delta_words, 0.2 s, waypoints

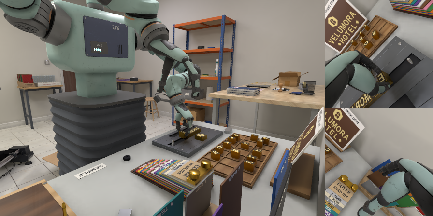R 32 53 414, 0 100 0, 76 0 -65, 81, tips 13 -10 103, 18 89 104, 3 90 105. L 81 256 693, -9 99 7, -75 -12 65, 11, tips 13 -23 104, 13 -56 105, 6 -37 53. Base. Camera 303, 0 22 98, 100 0 0

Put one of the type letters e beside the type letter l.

R right 0 L down 2 close 11t501488497i501513496m500500500
